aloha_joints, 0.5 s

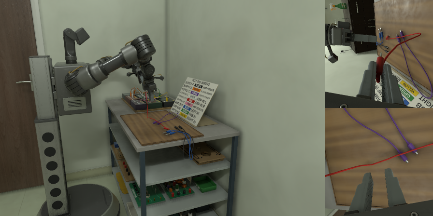R joints 121 23 -111 113 -57 12 -2, 515 -99 170, 18 22 -96, 10 -97 -21, 21. L joints 101 49 -97 106 -26 34 155, 526 103 244, -2 -90 -44, 29 41 -86, 11. Torso joints 634. Base. Camera 39 -1516 501, 35 90 -26, 93 -36 0
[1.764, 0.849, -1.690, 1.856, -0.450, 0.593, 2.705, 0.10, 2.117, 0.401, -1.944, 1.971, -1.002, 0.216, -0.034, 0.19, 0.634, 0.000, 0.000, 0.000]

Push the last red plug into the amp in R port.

[1.765, 0.847, -1.689, 1.854, -0.450, 0.594, 2.707, 0.00, 2.003, 0.509, -2.099, 1.798, -1.144, 0.271, 0.426, 0.19, 0.633, 0.000, 0.000, 0.000]
